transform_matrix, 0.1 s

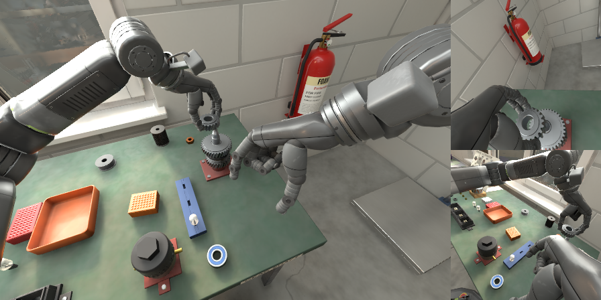R 362 4 233, -35 23 -91, 54 84 0, 50, tips 15 2 124, 15 91 125, 6 43 74, -10 40 66, -21 39 60. L 577 139 198, -5 -12 -99, -92 38 0, 50, tips 15 -14 124, 24 -79 125, 6 -79 125, -10 -43 56, -22 -41 51. Base. Head 10 32. Camera 198 16 478, 69 15 -71, 17 -98 -4
right matrix: -0.764 0.540 -0.354 0.362 0.489 0.842 0.227 0.004 0.421 0.000 -0.907 0.233; gripper: 0.050; thumb: 0.015 0.002 0.124; index: 0.015 0.091 0.125; middle: 0.006 0.043 0.074; ring: -0.010 0.040 0.066; little: -0.021 0.039 0.060
left matrix: -0.376 -0.925 -0.054 0.577 -0.917 0.380 -0.122 0.139 0.133 0.003 -0.991 0.198; gripper: 0.050; thumb: 0.015 -0.014 0.124; index: 0.024 -0.079 0.125; middle: 0.006 -0.079 0.125; ring: -0.010 -0.043 0.056; little: -0.022 -0.041 0.051
base: 0.000 0.000 0.000
head: 0.175 0.558

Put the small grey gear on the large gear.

right matrix: -0.764 0.540 -0.354 0.362 0.490 0.842 0.227 0.004 0.421 0.000 -0.907 0.233; gripper: 0.051; thumb: 0.015 0.001 0.124; index: 0.015 0.092 0.125; middle: 0.006 0.043 0.073
left matrix: -0.381 -0.923 -0.056 0.580 -0.915 0.385 -0.125 0.125 0.137 0.004 -0.991 0.196; gripper: 0.035; thumb: 0.018 -0.053 0.113; index: 0.022 -0.059 0.122; middle: 0.006 -0.058 0.119; ring: -0.010 -0.044 0.056; little: -0.021 -0.041 0.051
